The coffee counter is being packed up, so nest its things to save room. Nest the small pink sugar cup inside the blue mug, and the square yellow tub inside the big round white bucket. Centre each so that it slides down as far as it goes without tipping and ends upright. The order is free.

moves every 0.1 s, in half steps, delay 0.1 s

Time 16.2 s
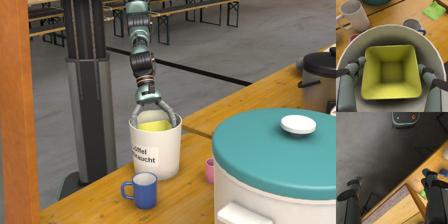C524 R351584552500600500600500505126t500425646i512574647m488574647e347552627 L487652564519581444403505475113t500564645i512436646m488432645e469588675

L504498505t500503501i500495500m500496500
Lt500506500i500495500m500498501
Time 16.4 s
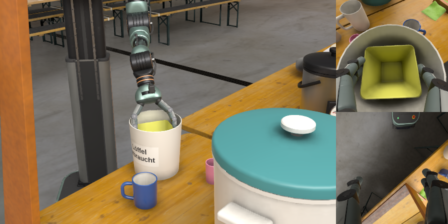C524 R351584552500600500600500505126t500425646i512574647m488574647e347552627 L487652564519581444403505475116t500564646i512433646m488429645e469588675

Lt500507499i500497500m500501501
L501498502t500504499i500499500m500502501
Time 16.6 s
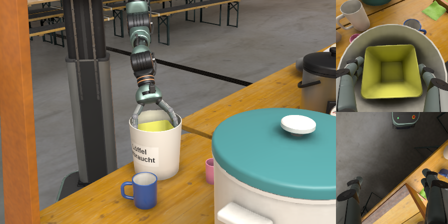C524 R351584552500600500600500505126t500425646i512574647m488574647e347552627 L487652564519581444403505475122t500567646i512430646m488427645e469589675

Li500501500m500502501
hold
hold
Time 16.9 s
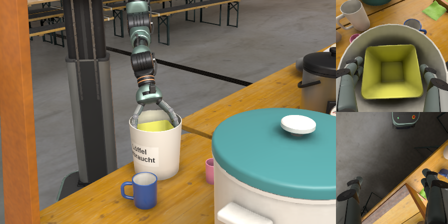C524 R351584552500600500600500505126t500425646i512574647m488574647e347552627 L487652564519581444403505475125t500571646i512430646m488429646e469588675

L498478501
L500456503
L500430503
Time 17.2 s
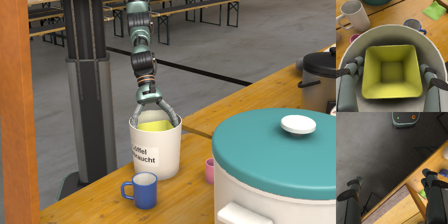C524 R351584552500600500600500505126t500425646i512574647m488574647e347552627 L487650564519580444403505475124t500571645i512430646m488429646e469589675

L501412502499500498500
L507400499498502497500
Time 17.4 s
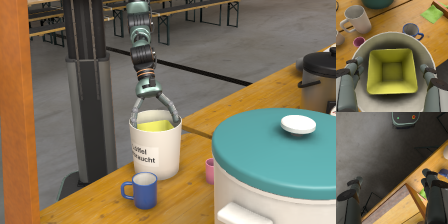C524 R351584552500600500600500505126t500425646i512574647m488574647e347552627 L487644564519581444403505475124t500571645i512430646m488429646e469589676

L514400499
L523400494498504497500
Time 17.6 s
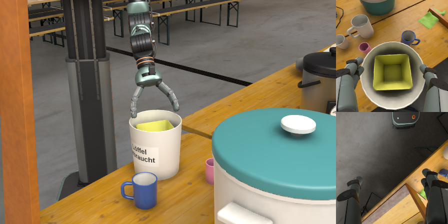C524 R351584552500600500600500505126t500425646i512574647m488574647e347552627 L488633564519580443403506475124t500571645i512430646m488429646e470589677

L535402490496504495500
L548408487496504495500
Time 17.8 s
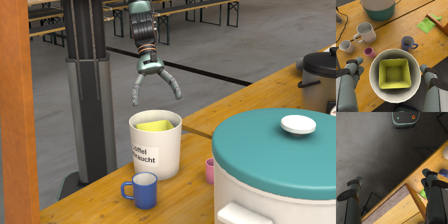C524 R351584552500600500600500505126t500425646i512574647m488574647e347552627 L490622563520579442403507477124t500571645i512430646m488429646e473588676

L557416485495504497500
L563420483495504497500
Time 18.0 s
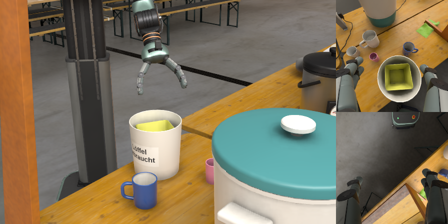C524 R351584552500600500600500505126t500425646i512574647m488574647e347552627 L495612561520578441403508478124t500571645i512430646m488429646e478586674

L566422483495504494500
L568420482495504494500
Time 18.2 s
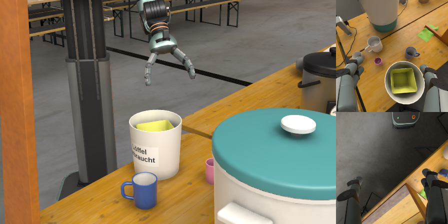C524 R351584552500600500600500505126t500425646i512574647m488574647e347552627 L502604559520576439403509479124t500571645i512430646m488429646e485583671

L566424483496504495500
L566422483496504495500
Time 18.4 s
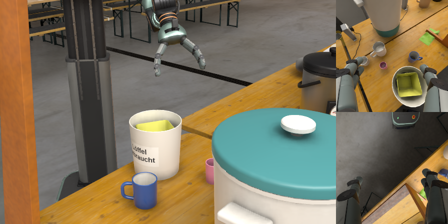C524 R351584552500600500600500505126t500425646i512574647m488574647e347552627 L510595557521575437402511481124t500571645i512430646m488429646e491579669

L568422482495504494500
L565422482495504497500
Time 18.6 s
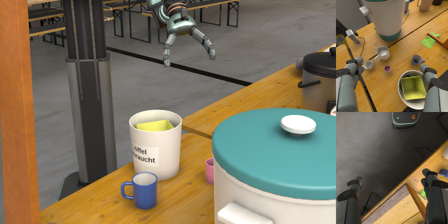C524 R351584552500600500600500505126t500425646i512574647m488574647e347552627 L517587555521574436402512482124t500571645i512430646m488429646e497575666

L560428486496504498500
L550438489498502497500
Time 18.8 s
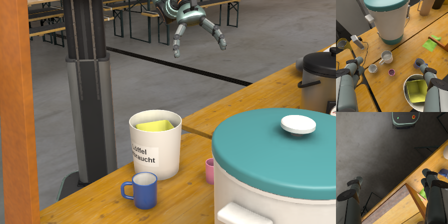C524 R351584552500600500600500505126t500425646i512574647m488574647e347552627 L524579552521572434402513483124t500571645i512430646m488429646e502570663

L537454491498502497500
L518474496
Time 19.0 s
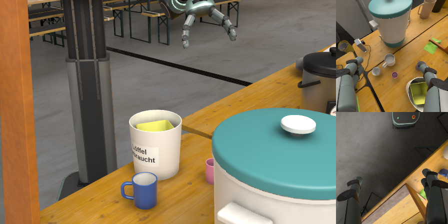C524 R351584552500600500600500505126t500425646i512574647m488574647e347552627 L530573551521571433402514484124t500571645i512430646m488429646e506565661

L504488502
hold
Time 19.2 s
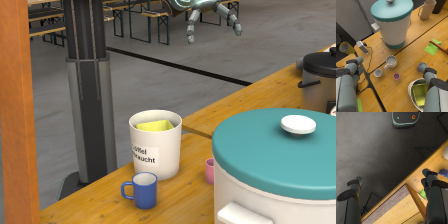C524 R351584552500600500600500505126t500425646i512574647m488574647e347552627 L533570550521571433402515485124t500571645i512430646m488429646e507563660

hold
hold
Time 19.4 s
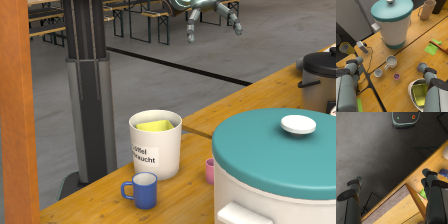C524 R351584552500600500600500505126t500425646i512574647m488574647e347552627 L533569550521571433402515485124t500571645i512430646m488429646e507563660

hold
L497498502
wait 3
R498502504 L497500502
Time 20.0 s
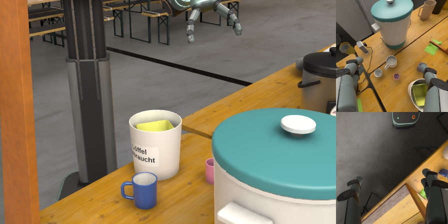C524 R351584552500600500600500505126t500425646i512574647m488574647e347552627 L533569550521571433402515485124t500571645i512430646m488429646e507563660

R498508504e500506497 L497508502e495510494
R497516502e500514497 L497516502e495520494
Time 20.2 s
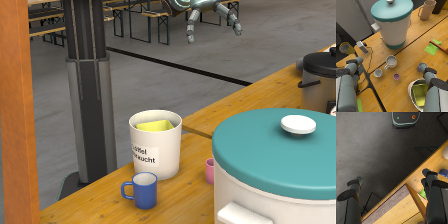C524 R351584552500600500600500505126t500425646i512574647m488574647e347552627 L533570550521571433402515485124t500571645i512430646m488429646e507563660

R498524501e500520497 L498522504e495526494
R498530501e500526497 L498526501e495530494
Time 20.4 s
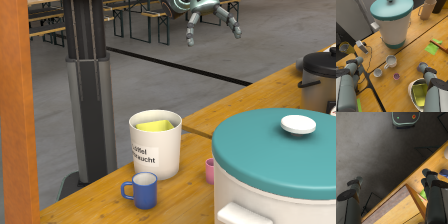C524 R351587552500600500600500505126t500425646i512574647m488574647e347554627 L532572550521571433402515485124t500571645i512430646m488429646e507565660

R498536504e500534497 L500536503e495538494
R498542504e500540497 L498542504e496542495
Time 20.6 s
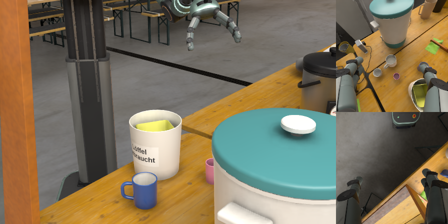C524 R351591552500600500600500505126t500425646i512574647m488574647e347557627 L532576550521571433402515485124t500571645i512430646m488429646e507569660

R498548504e500542500 L498548504e495546497
R498550504e500542500 L497548502e493546498
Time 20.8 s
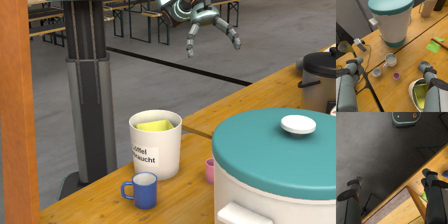C524 R351596552500600500600500505126t500425646i512574647m488574647e347562627 L533582550521571433402515485124t500571645i512430646m488429646e507574660

R498548504e500540500 L497546502e495544497
R498544504e500538497 L498542504e496542495
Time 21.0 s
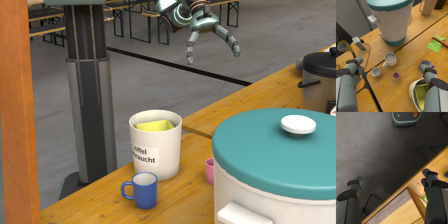C524 R351601552500600500600500505126t500425646i512574647m488574647e347567627 L532587550521571433402515485124t500571645i512430646m488429646e507579660

R497540502e500536497 L500538503e495542494
R498542501e500538497 L500540503e495542494
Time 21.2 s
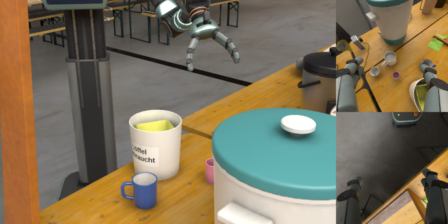C524 R351606552500600500600500505126t500425646i512574647m488574647e347572627 L532592550521571433402515485124t500571645i512430646m488429646e507583660

R500542503e500538497 L497542502e495544494
R498542504e500540497 L497542502e493544495
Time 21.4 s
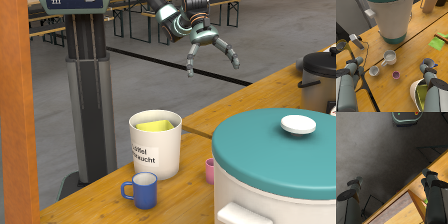C524 R351611552500600500600500505126t500425646i512574647m488574647e346577627 L533597550521571433402515485124t500571645i512430646m488429646e507588660

R498542504e500540497 L498542504e496542495
R498540504e500538497 L500538503e496542495
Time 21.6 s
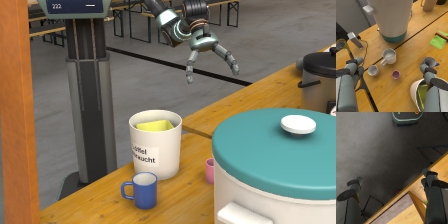C524 R351616552500600500600500505126t500425646i512574647m488574647e347582627 L532602550521571433402515485124t500571645i512430646m488429646e507593660

R498540504e500538497 L500540503e495542494
R498540501e500536497 L498538501e495542494
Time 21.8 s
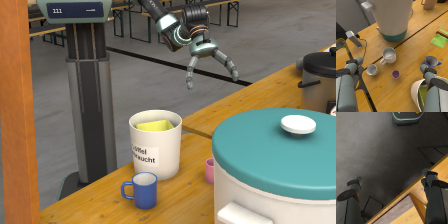C524 R351620552500600500600500505126t500425646i512574647m488574647e347586627 L533606550521571433402515485124t500571645i512430646m488429646e507598660

R498542501e500538497 L497540502e495542497
R497540502e500538497 L497540502e496542495
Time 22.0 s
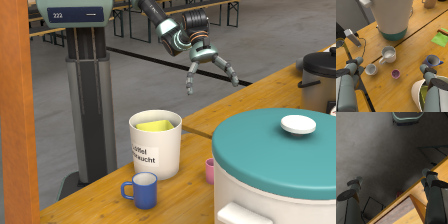C524 R351625552500600500600500505126t500425646i512574647m488574647e347591627 L533611550521571433402515485124t500571645i512430646m488429646e507602660

R498538504e500538497 L498538504e496542495
R498540504e500538497 L500538503e496542495
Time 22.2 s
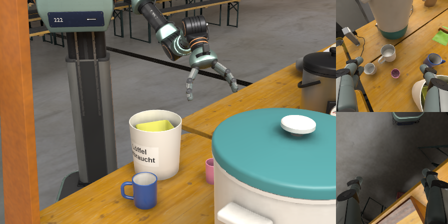C524 R351630552500600500600500505126t500425646i512574647m488574647e347596627 L532616550521571433402515485124t500571645i512430646m488429646e507607660

R500542503e500540497 L500542503e496542495
R500542503e500538497 L497540502e495542494
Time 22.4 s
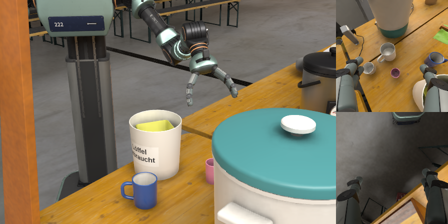C524 R351634552500600500600500505126t500425646i512574647m488574647e347600627 L533620550521571433402515485124t500571645i512430646m488429646e507612660

R498540501e500538497 L497538502e495542494
R497540502e500538497 L498538501e496542495
